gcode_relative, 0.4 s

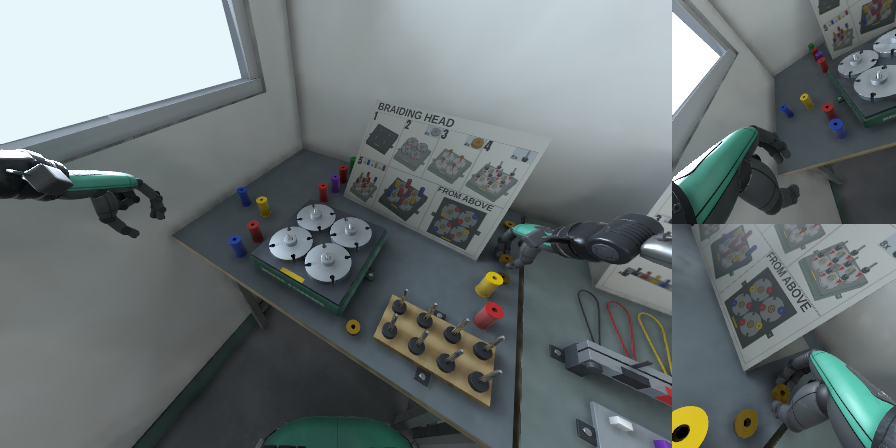R 487 -410 20, 0 0 -100, 100 -3 0, 18, tips 15 31 124, 24 64 125, 5 65 124, -10 40 62, -21 39 56. L 467 388 157, 0 0 -100, -97 26 0, 38, tips 15 -20 124, 24 -73 125, 6 -73 126, -10 -40 66, -21 -39 60. Base. Head 1 36. Camera 156 1 468, 71 1 -71, 2 -100 0

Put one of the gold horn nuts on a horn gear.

T1 G91 G1 X-26.1 Y36.5 Z65.4 A0.1 B0.1 C18.0 S3.9
T1 M100 (ring) 0.1 0.4 -2.9
T1 M100 (little) -0.5 0.2 -2.6
T2 G91 G1 X0.0 Y0.0 Z0.0 A0.0 B0.0 C0.0 S38.2
